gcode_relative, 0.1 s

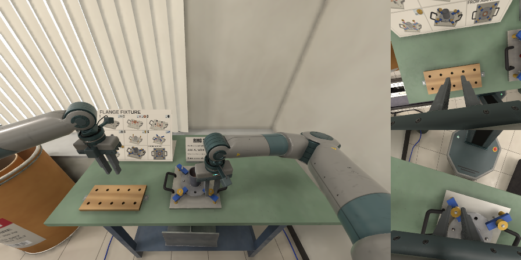R 441 -65 211, -1 -1 -100, -15 99 -1, 26. L 485 343 296, 0 0 -100, 0 -100 0, 29. Base. Head 0 35. Camera 143 2 748, 81 0 -58, 0 -100 0

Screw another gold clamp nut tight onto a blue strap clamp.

T1 G91 G1 X0.0 Y0.0 Z0.0 A0.0 B0.0 C0.0 S41.3
